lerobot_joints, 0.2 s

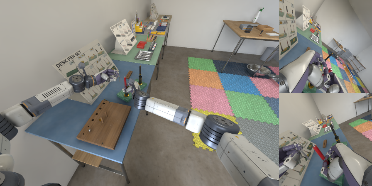R joints 63 1 -85 71 -2 -41 147, 655 221 872, 29 85 -43, 95 -32 1, 1, tips 18 34 106, 18 56 108, 7 45 64, -10 42 58, -22 41 52. L joints 44 61 -51 88 142 -22 9, 645 248 957, 17 -96 -20, -98 -18 2, 1, tips 18 -34 106, 19 -56 109, 7 -44 67, -10 -42 59, -22 -40 54. Torso joints 633. Head 12 44. Camera 130 17 1349, 71 15 -69, 20 -98 0
{"right_j1.pos": 62.7, "right_j2.pos": 0.9, "right_j3.pos": -85.3, "right_j4.pos": 71.1, "right_j5.pos": -1.8, "right_j6.pos": -40.8, "right_j7.pos": 147.0, "right_grip.pos": 1, "right_thumb_x.pos": 17.6, "right_thumb_y.pos": 34.0, "right_thumb_z.pos": 106.2, "right_index_x.pos": 18.5, "right_index_y.pos": 56.1, "right_index_z.pos": 108.4, "right_middle_x.pos": 6.8, "right_middle_y.pos": 44.6, "right_middle_z.pos": 64.4, "right_ring_x.pos": -10.5, "right_ring_y.pos": 41.7, "right_ring_z.pos": 57.9, "right_little_x.pos": -21.8, "right_little_y.pos": 41.0, "right_little_z.pos": 52.3, "left_j1.pos": 43.7, "left_j2.pos": 60.9, "left_j3.pos": -51.2, "left_j4.pos": 88.4, "left_j5.pos": 142.4, "left_j6.pos": -21.9, "left_j7.pos": 8.6, "left_grip.pos": 1, "left_thumb_x.pos": 17.8, "left_thumb_y.pos": -34.4, "left_thumb_z.pos": 106.1, "left_index_x.pos": 19.0, "left_index_y.pos": -55.6, "left_index_z.pos": 108.8, "left_middle_x.pos": 6.5, "left_middle_y.pos": -44.5, "left_middle_z.pos": 66.6, "left_ring_x.pos": -9.9, "left_ring_y.pos": -41.7, "left_ring_z.pos": 58.9, "left_little_x.pos": -21.6, "left_little_y.pos": -40.3, "left_little_z.pos": 53.5, "t1.pos": 633.0, "pan.pos": 11.8, "tilt.pos": 43.7}

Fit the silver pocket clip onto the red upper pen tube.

{"right_j1.pos": 63.7, "right_j2.pos": 1.0, "right_j3.pos": -86.6, "right_j4.pos": 71.2, "right_j5.pos": -1.5, "right_j6.pos": -40.8, "right_j7.pos": 148.4, "right_grip.pos": 0, "right_thumb_x.pos": 18.0, "right_thumb_y.pos": 36.7, "right_thumb_z.pos": 104.4, "right_index_x.pos": 19.7, "right_index_y.pos": 52.1, "right_index_z.pos": 106.1, "right_middle_x.pos": 6.8, "right_middle_y.pos": 44.7, "right_middle_z.pos": 64.4, "right_ring_x.pos": -10.6, "right_ring_y.pos": 41.9, "right_ring_z.pos": 57.8, "right_little_x.pos": -21.2, "right_little_y.pos": 40.2, "right_little_z.pos": 52.8, "left_j1.pos": 42.4, "left_j2.pos": 59.3, "left_j3.pos": -49.2, "left_j4.pos": 89.4, "left_j5.pos": 139.2, "left_j6.pos": -21.1, "left_j7.pos": 13.0, "left_grip.pos": 1, "left_thumb_x.pos": 18.0, "left_thumb_y.pos": -37.8, "left_thumb_z.pos": 104.6, "left_index_x.pos": 19.2, "left_index_y.pos": -52.9, "left_index_z.pos": 106.9, "left_middle_x.pos": 6.5, "left_middle_y.pos": -44.5, "left_middle_z.pos": 66.5, "left_ring_x.pos": -10.0, "left_ring_y.pos": -41.0, "left_ring_z.pos": 58.8, "left_little_x.pos": -21.2, "left_little_y.pos": -39.7, "left_little_z.pos": 54.1, "t1.pos": 632.6, "pan.pos": 11.8, "tilt.pos": 43.7}
